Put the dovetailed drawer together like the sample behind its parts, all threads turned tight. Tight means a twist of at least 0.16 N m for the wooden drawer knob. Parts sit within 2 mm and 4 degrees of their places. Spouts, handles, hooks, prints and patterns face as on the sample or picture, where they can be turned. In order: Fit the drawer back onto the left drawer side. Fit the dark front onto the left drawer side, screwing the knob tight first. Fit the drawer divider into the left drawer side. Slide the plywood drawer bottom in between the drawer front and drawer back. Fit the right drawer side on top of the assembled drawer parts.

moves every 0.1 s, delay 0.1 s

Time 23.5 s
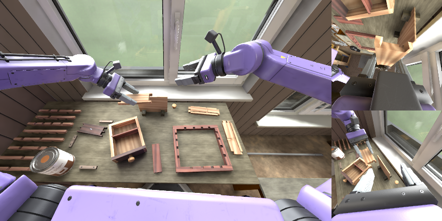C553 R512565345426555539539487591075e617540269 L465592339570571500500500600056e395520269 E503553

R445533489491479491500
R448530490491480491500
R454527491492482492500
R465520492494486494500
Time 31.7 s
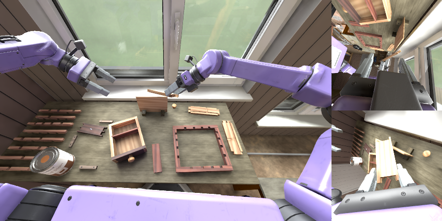C553 R506588344431572503563558552056e603540284 L442575339571571500501500600073e388521258 E503553

R537501505483518500500
R537501506482519500500
R537501506483519500500
R538502506483519500500e511498486
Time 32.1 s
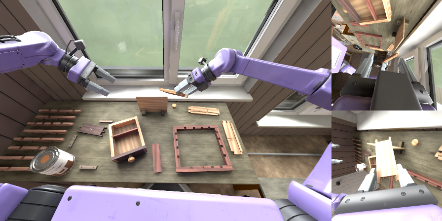C553 R519588346432573503571566523056e610540278 L442575339571571500501500600073e388521258 E503553

R538502505483519500500
R539502505483519500500
R538503505483519500500
R538504506483519500500
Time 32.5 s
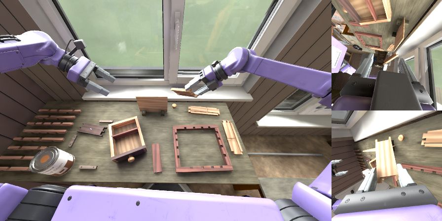C553 R532589348432573504573568494056e613540274 L442575339571571500501500600073e388521258 E503553

R538504506483519500500
R538504506483519500500
R537505505483519500500
R537506505483519500500
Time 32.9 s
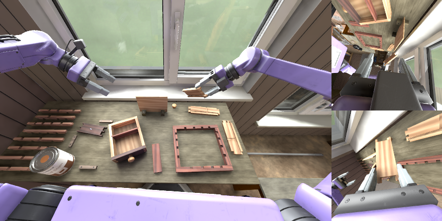C553 R543590349433574504570565469056e615540272 L442575339571571500501500600073e388521258 E503553

R536506505484519501500
R536506505484519501500
R535506505484520500500
R534507505483520500500
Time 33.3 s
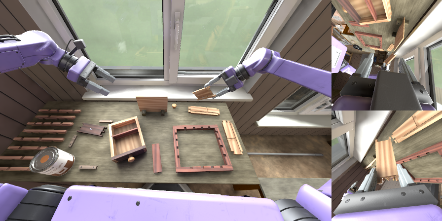C553 R554592351433574504560557443056e617541269 L442575339571571500501500600073e388521258 E503553

R532508505483520500500
R531508505483519501500
R530509504484519501500
R529509504484519501500
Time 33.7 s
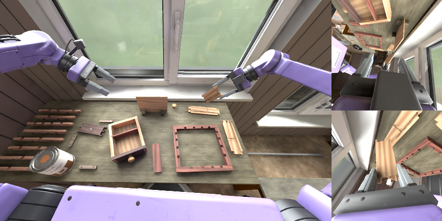C553 R565594353434575505544544422056e618542268 L442575339571571500501500600073e388521258 E503553

R528510504484520500500
R527510504484520500500
R525511504484520500500
R523512503484519501500
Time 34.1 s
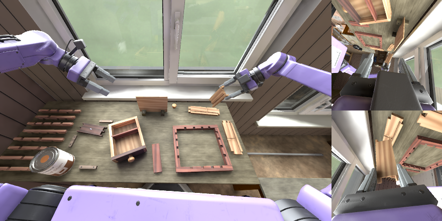C553 R574597354435576506525528407056e619543268 L442575339571571500501500600073e388521258 E503553

R521512503484519501500
R518512503485518501500
R516510503486517501500e497499504
R511508502490513500500
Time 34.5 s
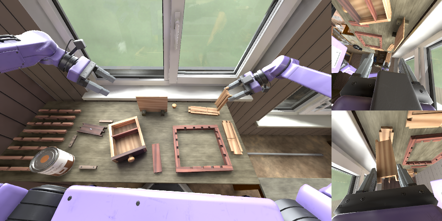C553 R582601355435576506504511401056e618544269 L442575339571571500501500600073e388521258 E503553

R508506501493509500500
R504503500
R502502500498502500500
R501500500499501500500
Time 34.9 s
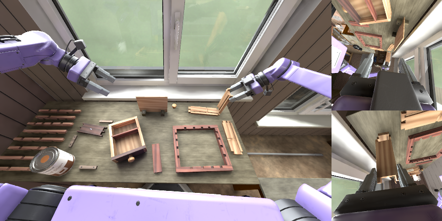C553 R585604356436576507491501400056e618543270 L442575339571571500501500600073e388521258 E503553

hold
hold
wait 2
R500502499
R500504499
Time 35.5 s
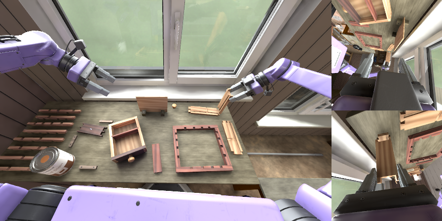C553 R585604356436577506490500400056e618543270 L442575339571571500501500600073e388521258 E503553

R500507499
R500509499
R500510499
R500511499
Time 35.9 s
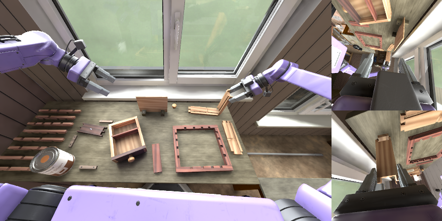C553 R585606356436577506490500400056e618544270 L442575339571571500501500600073e388521258 E503553

R500511500
R499510500
R499511500
R499513500499500499500
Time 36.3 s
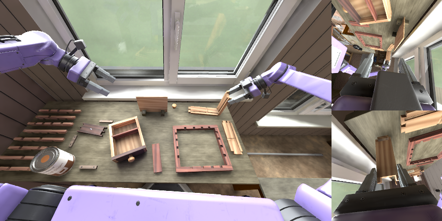C553 R585608356436576507490501400056e618545271 L442575340571571500501500600073e388521259 E503553

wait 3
R501514500
R500515500499500498500
R500516500
R500518501499500497500
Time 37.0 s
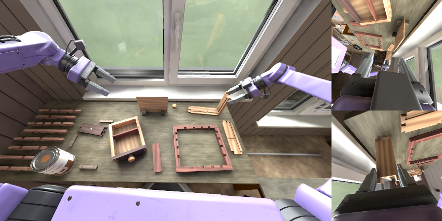C553 R585608356435576507490501400056e619546272 L442575340571571500501500600073e388522259 E503553

R500519501
R501519501498500496500
hold
hold
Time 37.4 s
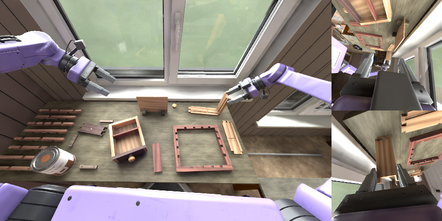C553 R585609356436576507490501400056e619546272 L442575340571571500501499600073e389522259 E503553

R502516500
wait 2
R502516500
R502517500
R501518500
hold
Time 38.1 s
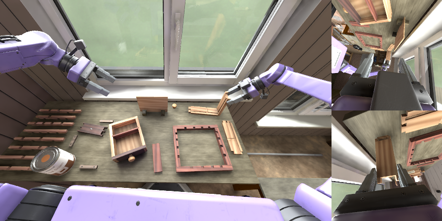C553 R585609356436577507490501401056e619546272 L442575340571571500501499600073e389522259 E503553

R501518500499500496500
R501518500
hold
hold
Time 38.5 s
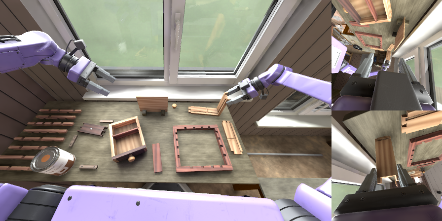C553 R584610356437577507490501401056e619546272 L442575340571571500501499600073e389522259 E503553

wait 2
R502517501
R502517501498500497500
R502518501
hold
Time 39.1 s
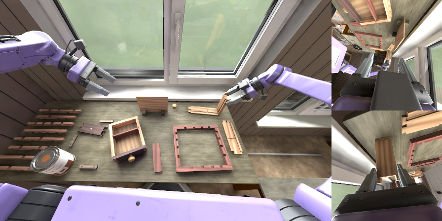C553 R584610356437578507490501401056e618546272 L442575340571571500501499600073e389522259 E503553

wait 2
R503514500
R503512500499500498500
R504509500499500499500
R504506500499500500500
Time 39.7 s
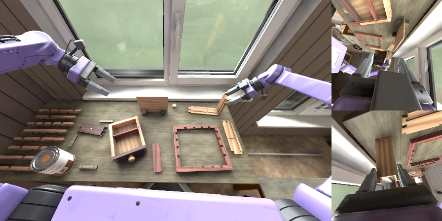C553 R584611356437577507490501401056e618546272 L442575340571571500501500600073e389521259 E503553

R504504500499500500500
R504502500500500500500
hold
R503501499
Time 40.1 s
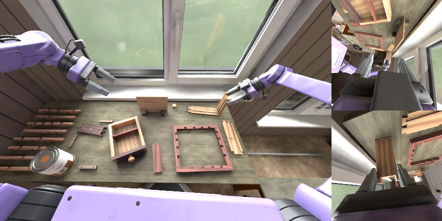C553 R585611356436576507490500401056e618546271 L442575339571571500501500600073e388521258 E503553

hold
hold
hold
R501501500499500500500
hold
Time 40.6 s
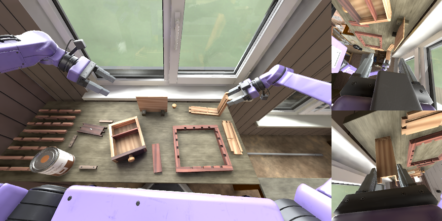C553 R585611355436576507490500401056e619546271 L442575339571571500501500600073e388521258 E503553

R501501500500500501500
R501501500
hold
R501501500500500501500
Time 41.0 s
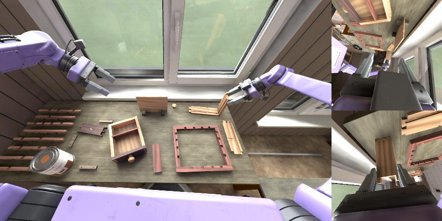C553 R585611355435576507490500401056e619546271 L442575339571571500501500600073e388521258 E503553

hold
hold
hold
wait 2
R500501500500500500512
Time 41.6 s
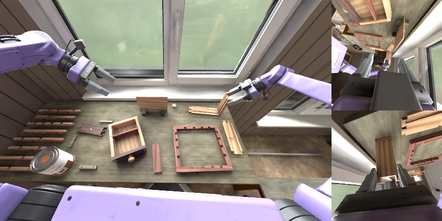C553 R586611355435576507490500401056e619547271 L442575339571571500501500600073e388521258 E503553

hold
hold
hold
L498502499500500501500
L496505498500500503500
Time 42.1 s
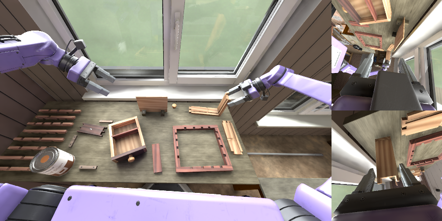C553 R586611355435576507490500401068e619547271 L442575339571571500501500600073e388521258 E503553

L492512497500501507500
L487520494501502512500e496503497
L481528492501502516500e484516496
L476534490502502520500e475527495
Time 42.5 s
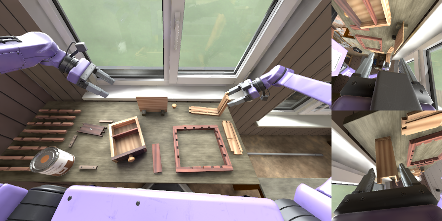C553 R586611355435576507490500401068e619547271 L440578338566575499502500600073e388521258 E503553

L473537489502502522500e474531495
L471539489503503524500e478528495
L471539489503503524500e482525496
L471538489503503525500e486521497
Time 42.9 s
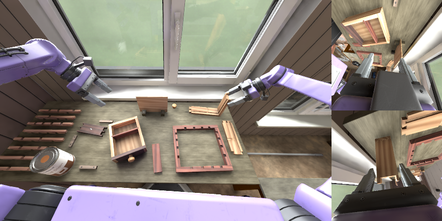C553 R586611355435576507490500401068e619547271 L432589335547588499504498600073e381530256 E503553

L471538489502503524500e489518498
L471538488502503524500e492514499
L471538488502503524500e495509499
L471537488502503525500e498503500
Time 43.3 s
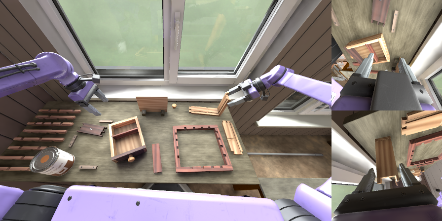C553 R586611355435576507490500401068e619547271 L422602331522597501508497600073e376536255 E503553

L470537488502503525500e501498502
L470536489502503524500e504494504
L471536489503503524500e506492506
L471535489503503524500e508491510
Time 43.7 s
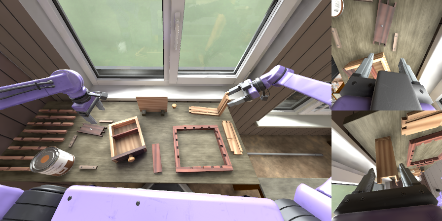C553 R586611355435576507490500401068e619547271 L413614328495600502512498599073e376537256 E503553

L473533489503503523500e510491513
L475530490502503521500e510492516
L479524492502502517500
L485517494501502513500
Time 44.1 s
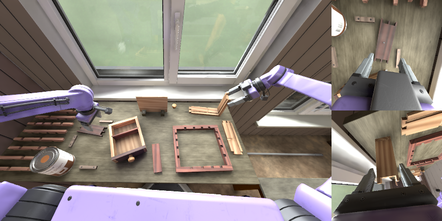C553 R586611355435576507490500401068e619547271 L404625324470595506516499599073e379534259 E503553

L491511496501501508500
L495506498
L497503499500500502500
hold
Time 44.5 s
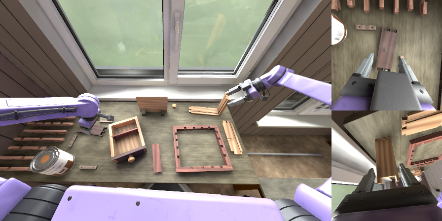C553 R586611355435576507490500401068e619547271 L400630323459591507518500598073e381533263 E503553

hold
hold
L499503500
L498508500
L496515500
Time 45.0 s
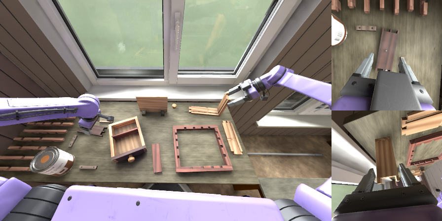C553 R586611355435576507490500401068e619547271 L399631322458591507518500598073e381533263 E503553

L494520500e496512506
L494522501e495514507
L495521501
L497516501
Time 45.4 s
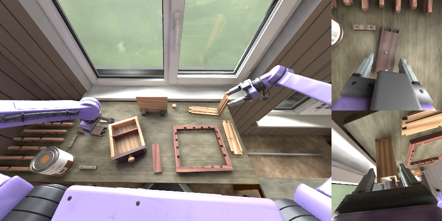C553 R586611355435576507490500401068e619547271 L398636322458591507517500598073e380536265 E503553

L498511500
hold
L500502500
hold
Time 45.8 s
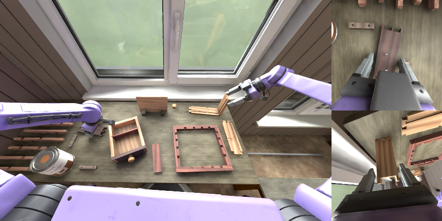C553 R586611355435576507490500401068e619547271 L397640323458591507518500598073e380538267 E503553

L500500500500501500460
L500500500500501500460
L500500500500500500460
L500500500500500500490
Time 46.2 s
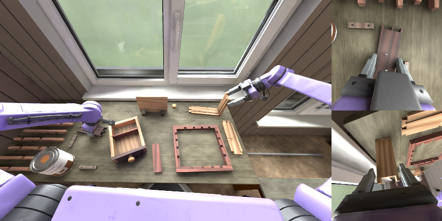C553 R586611355435576507490500401068e619547271 L397640323458591507518500598056e380538267 E503553

L500500500500500500490
L500500500500500500490
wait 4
L500495500
L501489500500501500500
L503478502499503499500e498493488
L506468505497505497500e498491485
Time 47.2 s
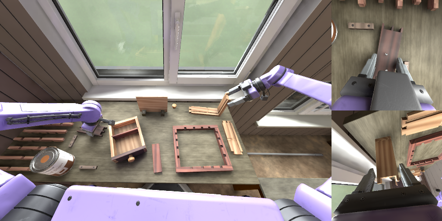C553 R586611355435576507490500401068e619547271 L397639323458591507518500598056e380537266 E503553

L511458510495509495500e499491484
L516452514493513493500e501490487
L522450517491517491500e502491492
L527450519490519489500e504492498
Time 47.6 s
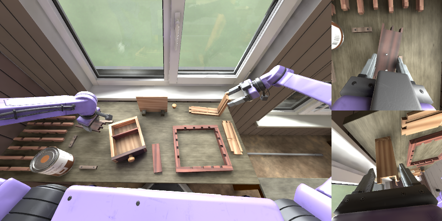C553 R586611355435576507490500401068e619547271 L401626326465593507529504596056e380534261 E503553

L530452519491520488500e505493502
L533455518491521488500e507493506
L535457516492521488500e508493508
L537460515493522488500
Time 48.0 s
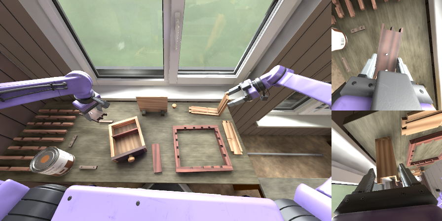C553 R586611355435576507490500401068e619547271 L409612331476597503548508588056e381532261 E503553

L538462514494521487500
L540464512495522487500
R500500500 L541466511495521487500
L543468509496522486500e511496515
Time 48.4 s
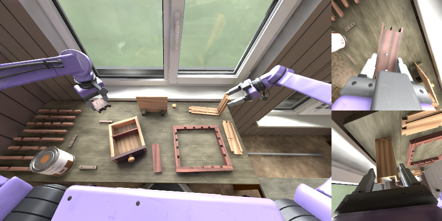C553 R586611355435576507490500401068e619547271 L421599336490600500568507573056e384529265 E503553

L544471508497522486500e511498516
L545472507498522486500e510500516
L545474506499521486500
L546476504499521486500
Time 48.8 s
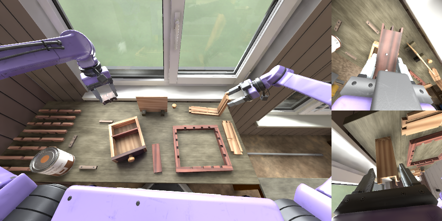C553 R586611355435576507490500401068e619547271 L435589339505600496585498553056e388528270 E503553

L547478503500521485500
L548480502501521485500
L549482501502521485500e510504517
L549483499502521485500
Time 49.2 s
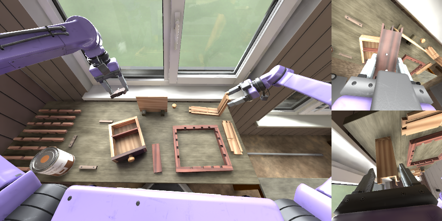C553 R586611355435576507490500401068e619547271 L450582340520598493593484532056e392527275 E503553

L549485498503521485500
L549486497504520484500
L549488496505520484500
L549489494505519484500
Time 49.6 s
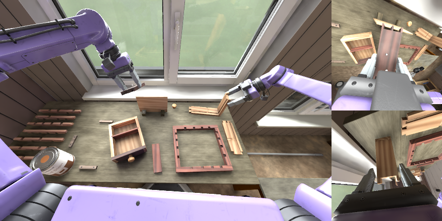C553 R586611355435576507490500401068e619547271 L466577340533594489594467509056e396528280 E503553

L548491493506519484500e507510515
L547492492507519484500e506512515
L546494491508519483500
L546495490508518483500
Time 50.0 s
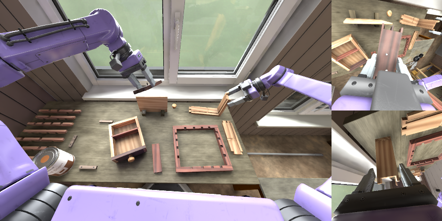C553 R586611355435576507490500401068e619547271 L482574338547587486586452486056e399531285 E503553

L545496488509517483500
L544497487509517483500
L543499486510517483500
L541500486511516483500
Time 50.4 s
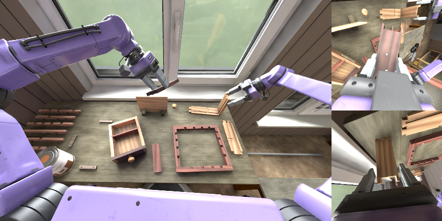C553 R586611355435576507490500401068e619547271 L497572335559579483571439465056e401534289 E503553

L540501484512515483500e503519513
L538502483512515482500
L537503482513514482500
L535504481513514482500
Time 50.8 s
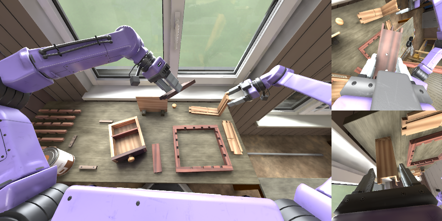C553 R586611355435576507490500401068e619547271 L510572330570569481551433445056e402540294 E503553

L533505480514513482500
L531506478514512482500
L528507478515511482500
L525507477515511482500
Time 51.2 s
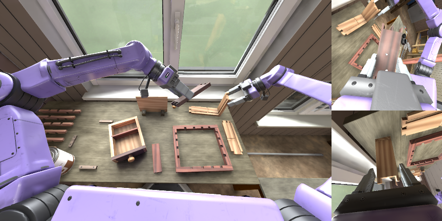C553 R586611355435576507490500401068e619547271 L522574324579557479528435429056e403546297 E503553

L522507477514510483500
L518507479513509485500
L514506483510506488500
L509504488508504491500
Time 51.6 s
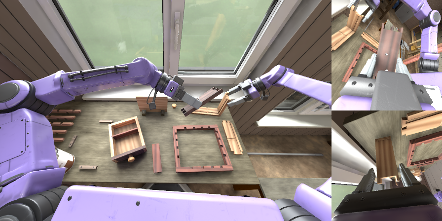C553 R586611355435576507490500401068e619547271 L530576316586545477507444417056e403554300 E503553

L505502492
hold
hold
hold
